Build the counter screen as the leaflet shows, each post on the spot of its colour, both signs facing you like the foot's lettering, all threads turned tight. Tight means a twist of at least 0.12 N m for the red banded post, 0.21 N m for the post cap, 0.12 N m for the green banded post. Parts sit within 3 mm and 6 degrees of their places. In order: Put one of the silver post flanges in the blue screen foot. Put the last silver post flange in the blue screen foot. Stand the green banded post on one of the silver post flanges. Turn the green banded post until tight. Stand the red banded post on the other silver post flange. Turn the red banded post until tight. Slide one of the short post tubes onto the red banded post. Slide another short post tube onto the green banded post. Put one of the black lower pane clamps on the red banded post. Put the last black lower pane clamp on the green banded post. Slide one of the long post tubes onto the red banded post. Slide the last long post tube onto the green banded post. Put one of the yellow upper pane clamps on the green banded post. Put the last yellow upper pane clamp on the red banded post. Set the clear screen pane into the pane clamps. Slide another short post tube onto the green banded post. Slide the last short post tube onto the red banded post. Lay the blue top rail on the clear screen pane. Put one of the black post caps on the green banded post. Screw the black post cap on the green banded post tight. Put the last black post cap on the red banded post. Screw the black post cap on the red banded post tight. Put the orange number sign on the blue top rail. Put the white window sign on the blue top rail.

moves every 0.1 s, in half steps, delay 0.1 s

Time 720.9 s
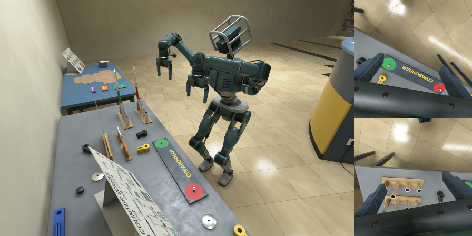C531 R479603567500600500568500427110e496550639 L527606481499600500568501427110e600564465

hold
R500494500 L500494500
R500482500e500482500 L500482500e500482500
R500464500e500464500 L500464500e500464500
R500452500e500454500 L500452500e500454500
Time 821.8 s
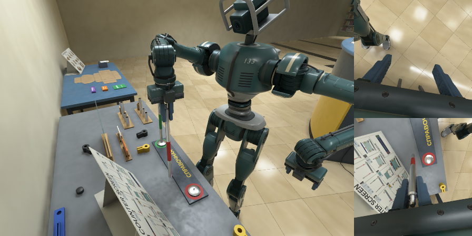C531 R495583386500600500590500543015e485533462 L619639368536590525558500418082e668561369

R602530469498462501500e537512461
R597528476499466498500e535512466
R560518488499480498500
R520504495500494500500
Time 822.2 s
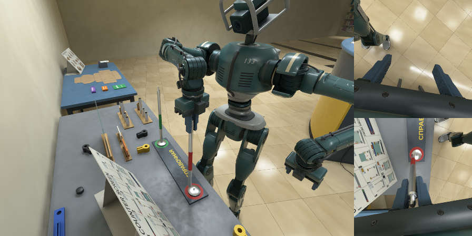C531 R516589380501600500576500565015e493536453 L619639368536590525558500418082e668561369

hold
R498498501500500500500
R503500501
R511504504503500501500
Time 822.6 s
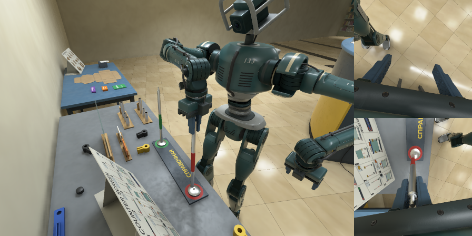C531 R516590380500600500576500565015e494536452 L619639368536590525558500418082e668561369

R518510505
R517514503
R510514502501500502500
hold
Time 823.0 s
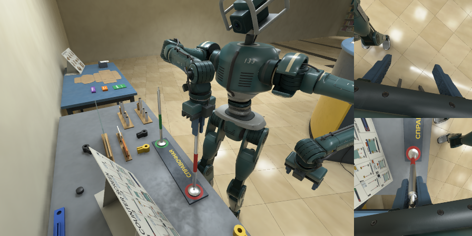C531 R519592380500600501576500565015e494537452 L619639368536590525558500418082e668561369

hold
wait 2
R500502500
R502506499
hold
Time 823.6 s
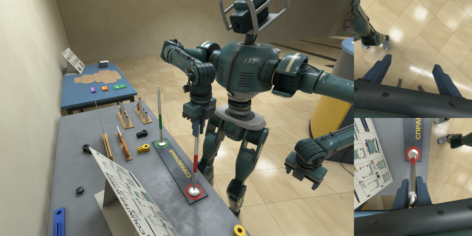C531 R520593380499600501576500565015e495537451 L619639368536590525558500418082e668561369

hold
hold
R500502500500500500505
R500506500
R501510502
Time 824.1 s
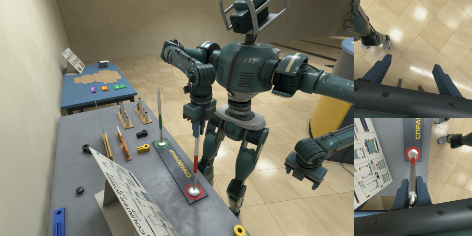C531 R520594380499600501576500565015e495538451 L619639368536590525558500418082e668561369

R501510502
R500508500
R500508500
hold
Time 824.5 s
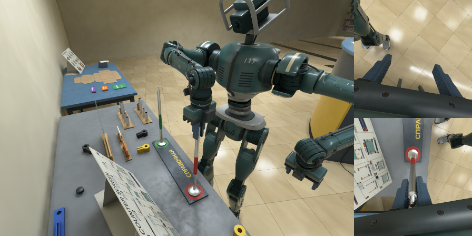C531 R520596380499600501576500565015e494539451 L619639368536590525558500418082e668561369

hold
hold
hold
R498500495499544498500
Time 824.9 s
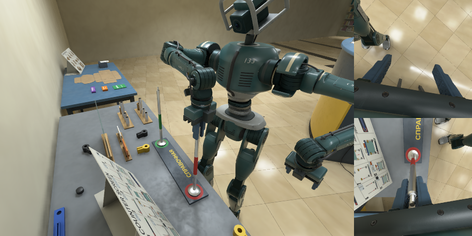C531 R520597381498600501576500565015e494539451 L619639368536590525558500418082e668561369

R498502495500588500500e504490500
R498500495500608500500
R498500495499610503500e507484501
R496500495499610503500
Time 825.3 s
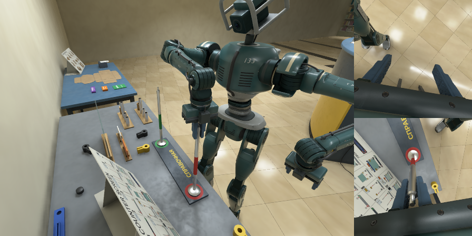C531 R520597381499600501598500521015e495537451 L619639368536590525558500418082e668561369

R496500495499610503500e505484502
R496500495500610504500
R497500497500610504500e509482500
R497500497500610504500
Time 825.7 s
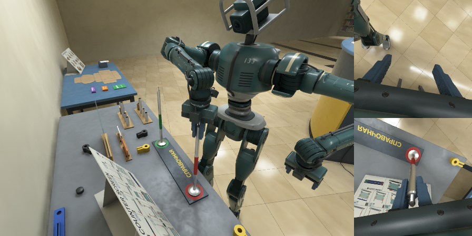C531 R520597381500600501583500444015e495534452 L619639368536590525558500418082e668561369

R498498496502610505500e514480498
R498498496502608505500
R500498496502608505500e520478495
R500498496504610505500
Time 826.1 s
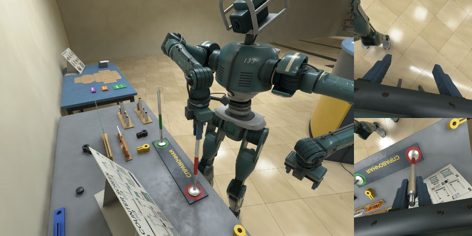C531 R519597382501600500519500402016e496531453 L619639368536590525558500418082e668561369

R502498495504610505500e525480493
R504498494503610503500
R504498494503602503500
R503498492503566501500
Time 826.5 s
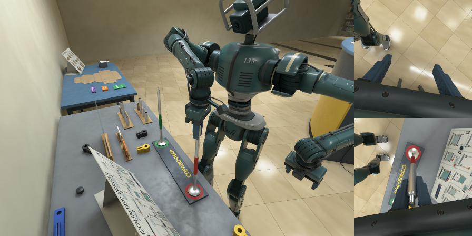C531 R519597383499600500443500418016e499526453 L619639368536590525558500418082e668561369

R502498490502526499514
hold
R503500492
hold
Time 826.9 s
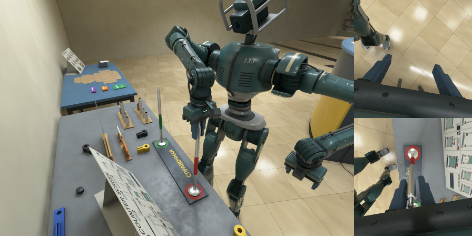C531 R519597381499600500422499438027e501525452 L619639368536590525558500418082e668561369

R501500502500494500500e504496500
R498500501499456498500e498500501
R498500501501414497500
R497500499501392497500
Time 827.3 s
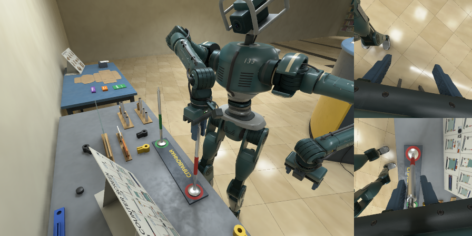C531 R520597381499600501430500428030e501525452 L619639368536590525558500418082e668561369

R497500499499388498500
R497502499499388498500e489516500
R497502499499388498500
R499500498499390498500
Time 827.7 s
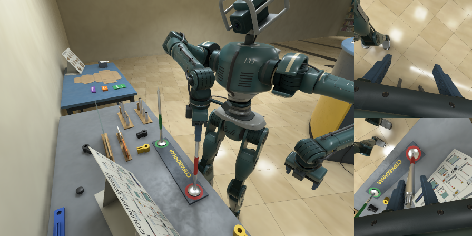C531 R519597381499600501504501400030e498530452 L619639368536590525558500418082e668561369

R499500498501390497500e492518497
R501500497501388497500
R501500497499388498500e495514498
R502502499499390498500
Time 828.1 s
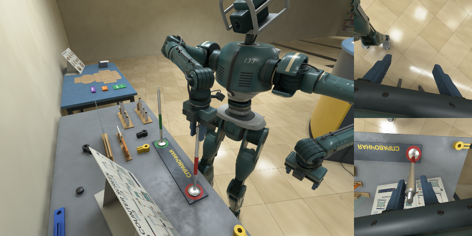C531 R519597381499600501576501435030e496534452 L619639368536590525558500418082e668561369

R502500499501388497500e498514496
R500500500501388497500
R502500499498388496500
R502502499500390496500e496510502
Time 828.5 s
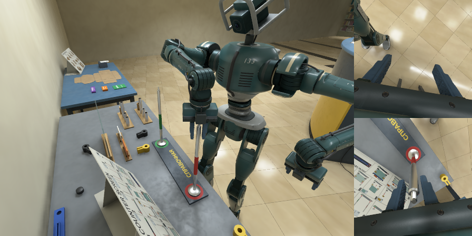C531 R520597380499600501599501511030e495537451 L619639368536590525558500418082e668561369

R502500499501390497500
R503500501499388498500
R503502501499388498500e496512500
R501500502499390498500
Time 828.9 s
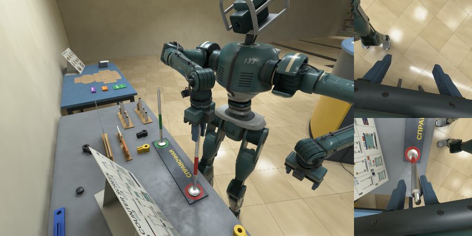C531 R520597380500600501560499580030e494540451 L619639368536590525558500418082e668561369

R501500502499388498500
R501500502501388497500e497506503
R501500502501390497500
R501500502500390496500
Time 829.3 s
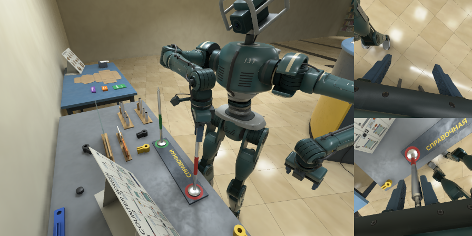C531 R520597381499600501482499598030e493542451 L619639368536590525558500418082e668561369

R499502503500388496500e495510502
R499500503499388498500
R499500503499388498500
R498500501500388496500e498504501
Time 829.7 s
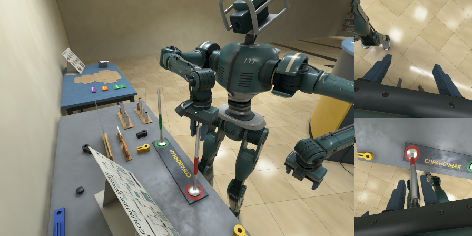C531 R520597381499600501416499554030e493544451 L619639368536590525558500418082e668561369

R498500501500396496500
R500500500499434498500
hold
hold
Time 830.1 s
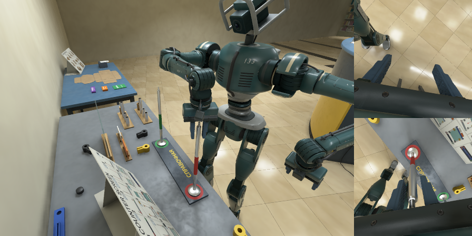C531 R520597381499600501401500488030e492545451 L619639368536590525558500418082e668561369

hold
R500500504
R501498508497500499495
R502498505
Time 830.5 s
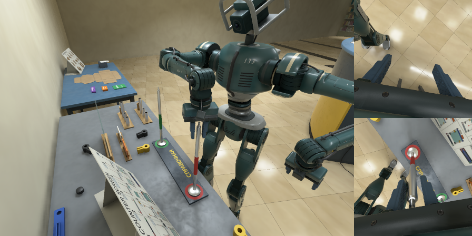C531 R520597382499600501401500487030e492545451 L619639368536590525558500418082e668561369

hold
R502500499500500500495
hold
R500500500500500500495
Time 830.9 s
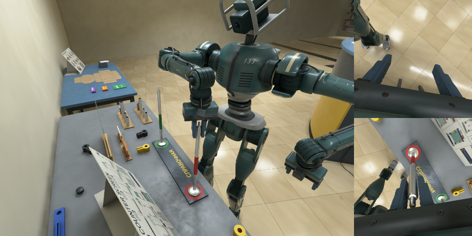C531 R520597382500600500401500487020e491545452 L619639368536590525558500418082e668561369

hold
R500500500500500500495
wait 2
R500500500500508500500
R502500499500546500500
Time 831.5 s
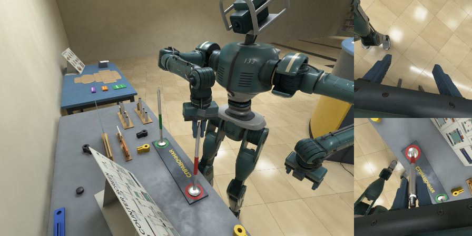C531 R520597382499600500401499487016e491545452 L619639368536590525558500418082e668561369

R502500499500586500500e502494499
R502500499501606502500
R501500497501610502500e505488498
R501500497501612502500
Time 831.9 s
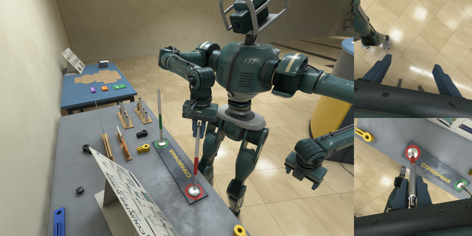C531 R521597382500600500408500538015e491544452 L619639368536590525558500418082e668561369

R501500497501612502500
R500500496503612501500e507488497
R498500496503612503500
R498500496503612503500
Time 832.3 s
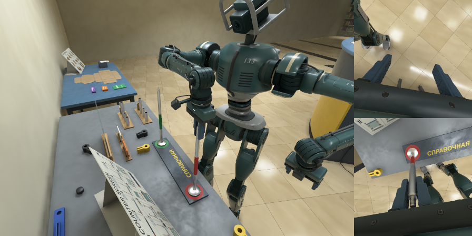C531 R521597382501600499465501594016e491542452 L619639368536590525558500418082e668561369

R498500496503612503500e507492497
R498500496503612503500
R497500497503612503500e510484498
R497500497503612501500
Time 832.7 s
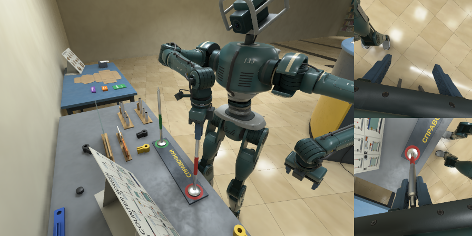C531 R521597382500600499545501589016e492541452 L619639368536590525558500418082e668561369

R497500497503610501500
R497500497504610500500e508488499
R497500497504612500500
R497500499502612499500e507482501
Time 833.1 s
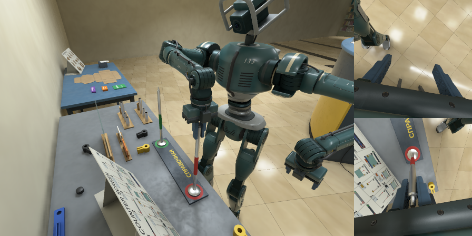C531 R520597382500600499596501528016e493538452 L619639368536590525558500418082e668561369

R496500500500612500500
R497498499500612500500
R497498499500612500500e505482502
R498498501501612502500
